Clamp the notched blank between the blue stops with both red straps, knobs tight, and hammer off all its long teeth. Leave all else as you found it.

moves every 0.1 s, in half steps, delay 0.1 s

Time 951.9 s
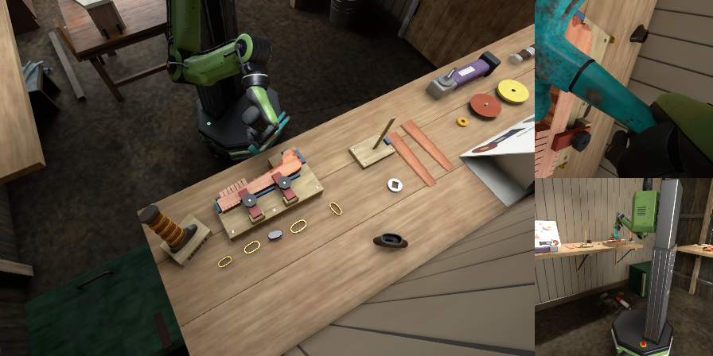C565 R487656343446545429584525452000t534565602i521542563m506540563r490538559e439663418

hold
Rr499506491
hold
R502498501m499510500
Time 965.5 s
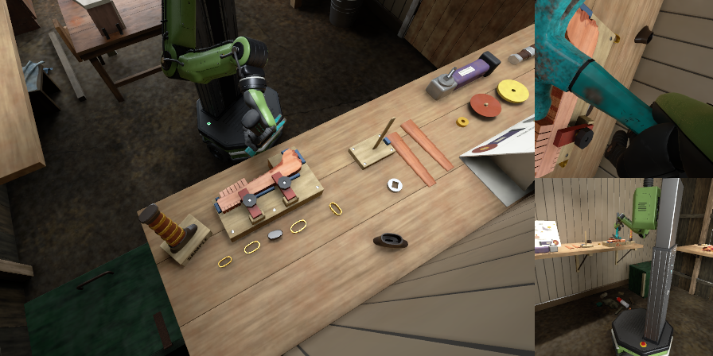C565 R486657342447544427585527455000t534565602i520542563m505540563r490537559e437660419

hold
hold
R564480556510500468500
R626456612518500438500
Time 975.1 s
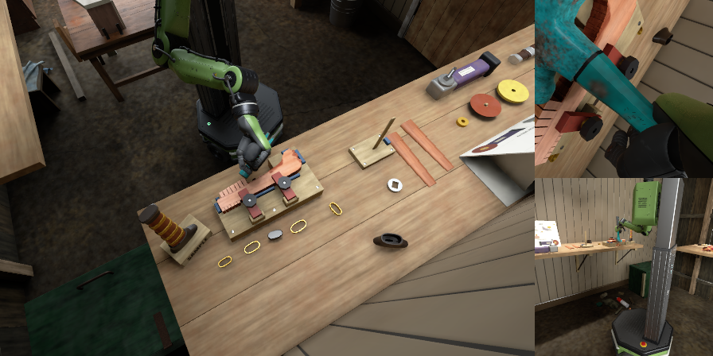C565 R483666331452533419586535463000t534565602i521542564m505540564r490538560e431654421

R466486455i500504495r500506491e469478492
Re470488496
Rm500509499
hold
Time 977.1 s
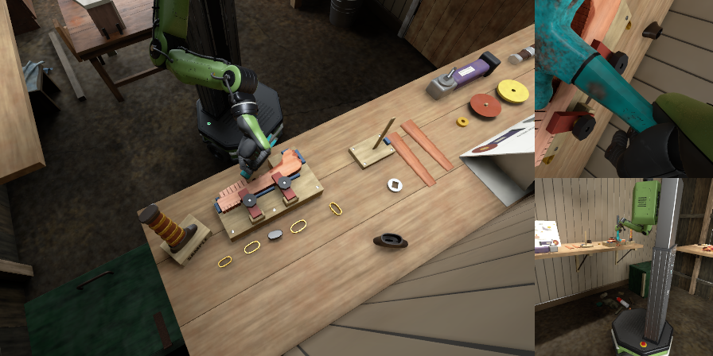C565 R484663329454534418588528462000t534565602i520542563m505540563r490537560e430653421

R548476547512504477500r500506489
R620444617528512446500m500510500e587534518
R662408674539516426500e633546524
R653402690542516427500e648542529
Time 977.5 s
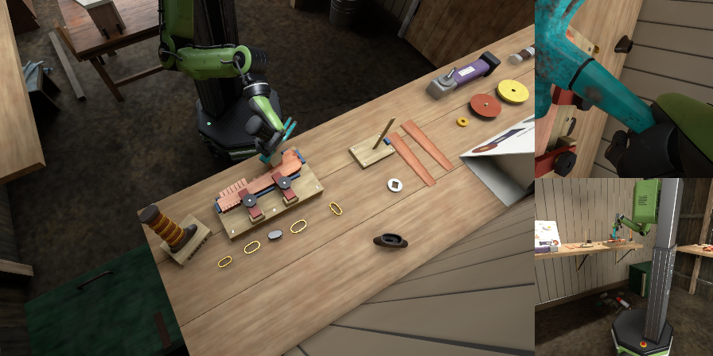C565 R498657343460554426590510459000t534565602i520541563m506539563r490537558e436654422

R551458565516504478500e554512507
R425556394481488544500e434488483
R325620296464480585500i500505496e354468471
R276622297463474595500e339452477
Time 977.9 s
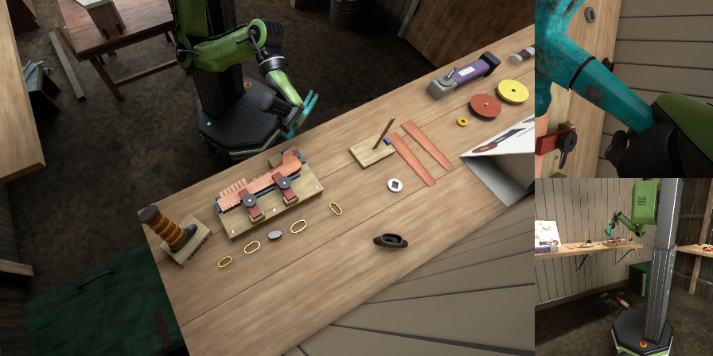C565 R494659338456547423590518460000t534565602i520541563m506539563r490537558e437655422

R336574377476478568500i500505496r499506492e390462488
R505500516503500503500e504510501
R489484484496498501500
R488488486
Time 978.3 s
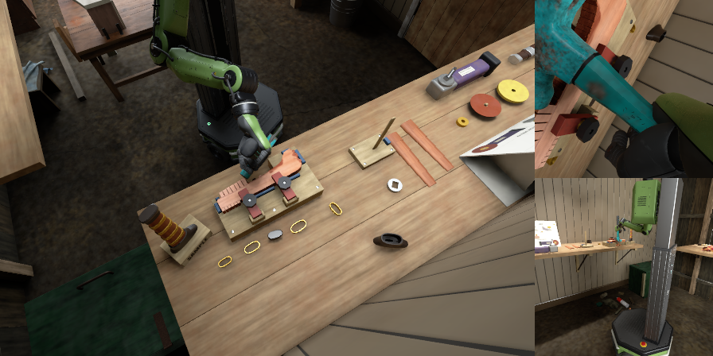C565 R483664329453535419588529462000t534565602i521542563m506540564r490537560e430652421

R489490490
hold
R492498493499496504500i500504496
R526486523506500489500
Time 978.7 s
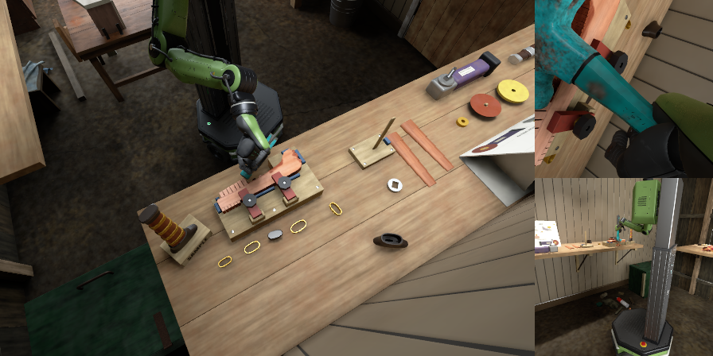C565 R483663329453535419588527461000t534565602i521542563m506540564r490537560e430652421

R596456592522510459500r499506489
R653420657535516431500m499510499
R670392696542516421500
R601424629530508453500
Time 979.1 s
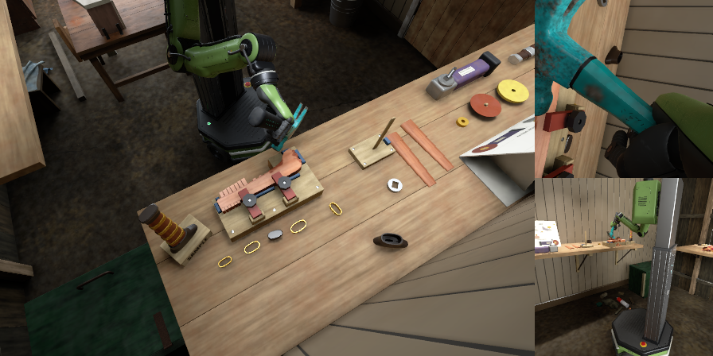C565 R508651355467565432590500456000t534565602i521542563m505540564r490537559e449658425

R476518463496494520500m500510499e480494496
R363604325468482572500e382482474
R294634288461476593500e343470472
R292602325468472586500e361454480
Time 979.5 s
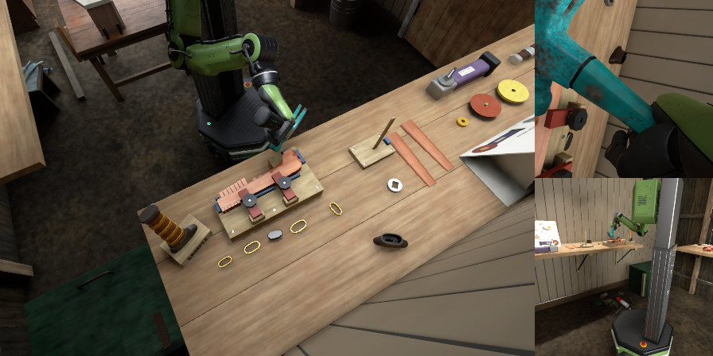C565 R493659338456546423590519460000t534565602i521541563m506539563r490537558e441656423

R441526462491490529500r499506492e457490497
R502492501499498497500r499504486
R486484479r499506490
R487492487
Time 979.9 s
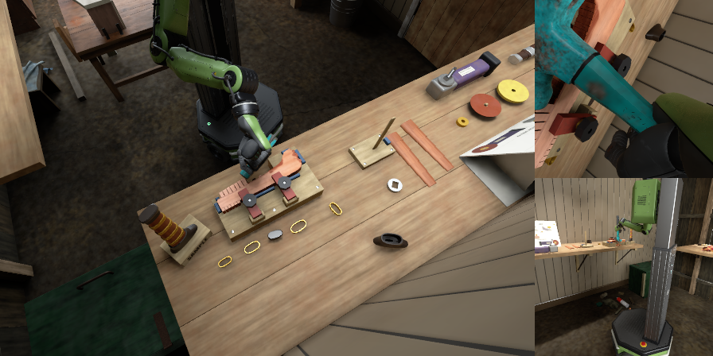C565 R483663328454535418588528462000t534565602i521542563m506540564r490537560e430651421

hold
hold
R557474552514506477500
R620448617531516449500
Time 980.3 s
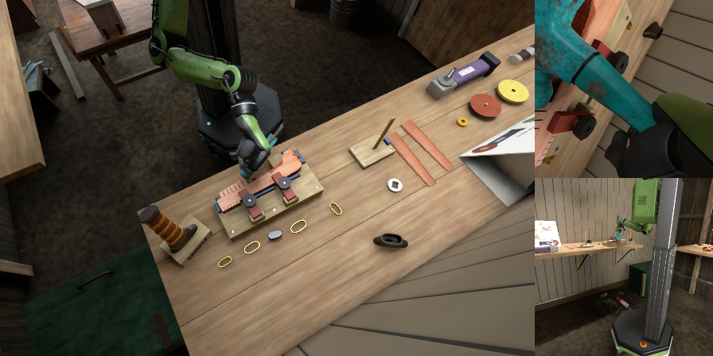C565 R486662332454540421589525461000t534565602i521542563m506540563r490537558e432653422

R651418664541520433500
R626418656539516445500
R517482520509500499500
R395562363476482555500e419476478
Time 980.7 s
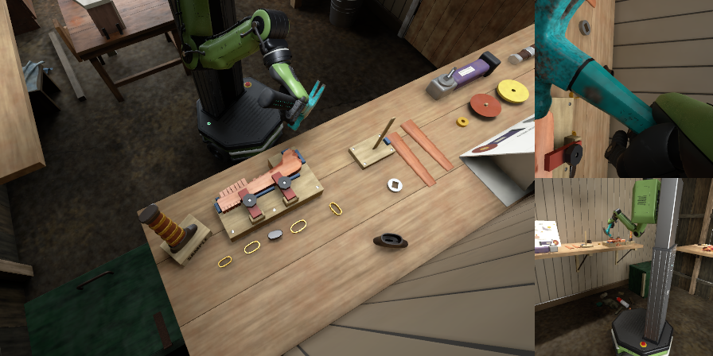C565 R508651355463565434589506455000t534565602i521541563m506540563r490537558e450656425

R321618299465472583500e370474474
R312630321469466582500e387480484
R411560425486480542500e446490497
R505492504498498499500m499509498r500506487
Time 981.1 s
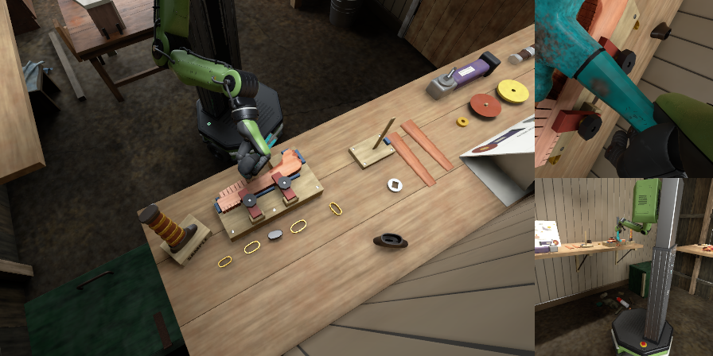C565 R485665329452538420587533463000t534565602i521542563m506540564r490537560e433651421

R490484486496498499500
hold
R493500496
hold
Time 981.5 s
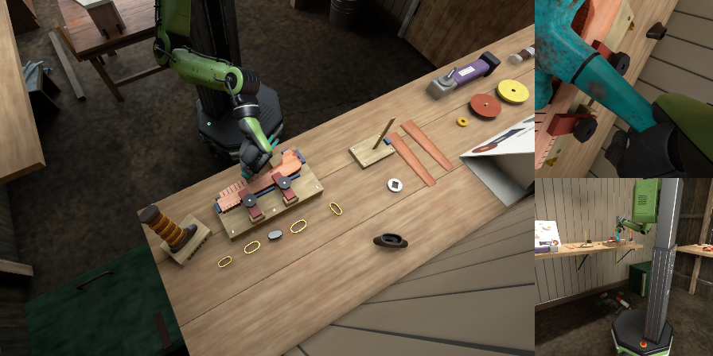C565 R484664328452537420587531462000t534565602i521542563m505540564r490537560e433651421

R500498500500496500500
R555474556512504477500
R629440628526512445500
R667404686537516426500
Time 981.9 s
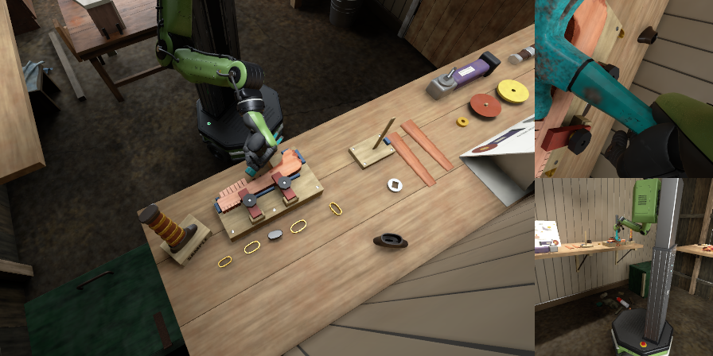C565 R495660339457550425590518460000t534565602i521541563m505540563r490537558e440654423

R652392700541514425500
R545460569514502477500e540510513
R417556387478488543500r499506492e427490478
R320622290461478586500e356476464
